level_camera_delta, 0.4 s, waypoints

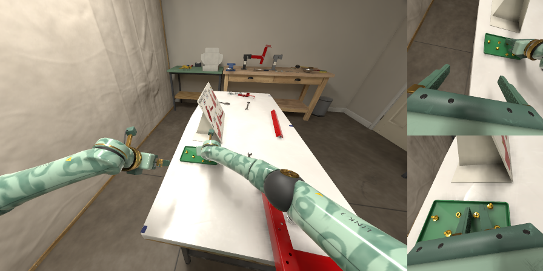R 11 500 576, -10 64 77, 99 -1 13, 19. L -197 383 372, 14 74 65, 98 -1 -20, 110. Base. Head 0 35. Camera 530, 0 57 82, 100 0 0

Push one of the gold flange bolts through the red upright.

R500511500 L500500500 B500500500
